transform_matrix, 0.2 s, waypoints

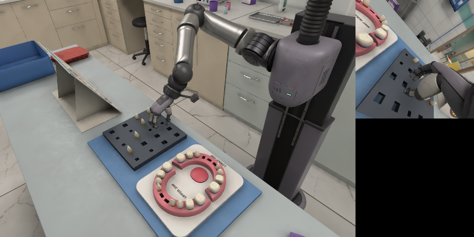R 488 -245 87, 4 0 -100, 98 -18 4, 26, tips 12 20 104, 20 59 106, 6 58 105, -9 34 55. Base. Camera 837 300 645, -47 -61 -64, -76 64 -5
matrix: 0.182 0.983 0.036 0.488 0.983 -0.182 -0.004 -0.245 0.003 0.036 -0.999 0.087; gripper: 0.026; thumb: 0.012 0.020 0.104; index: 0.020 0.059 0.106; middle: 0.006 0.058 0.105; ring: -0.009 0.034 0.055
base: 0.000 0.000 0.000

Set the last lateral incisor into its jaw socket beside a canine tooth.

matrix: 0.095 0.995 0.017 0.497 0.995 -0.095 -0.007 -0.322 -0.005 0.018 -1.000 0.086; ring: -0.009 0.033 0.055
